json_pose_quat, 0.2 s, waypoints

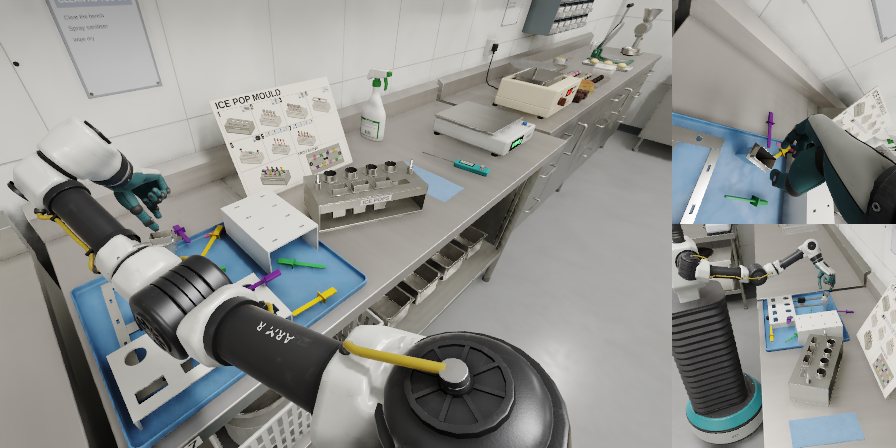R 658 -329 1039, -26 -13 -96, 77 -62 -12, 21, tips 15 22 124, 15 72 125, 6 43 75, -10 40 66, -21 39 60. Base. Head -57 38. Camera 55 -76 1470, 41 -66 -63, -84 -54 3
{"arm": {"position": [0.658, -0.329, 1.039], "rotation": [0.001, 0.889, 0.433, -0.145], "gripper": 0.021, "thumb": [0.015, 0.022, 0.124], "index": [0.015, 0.072, 0.125], "middle": [0.006, 0.043, 0.075], "ring": [-0.010, 0.040, 0.066], "little": [-0.021, 0.039, 0.060]}, "base": [0.000, 0.000, 0.000], "head": [-0.997, 0.658]}

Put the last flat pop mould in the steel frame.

{"arm": {"position": [0.658, -0.329, 1.023], "rotation": [0.001, 0.890, 0.431, -0.145], "thumb": [0.015, 0.021, 0.124], "middle": [0.006, 0.043, 0.074]}}
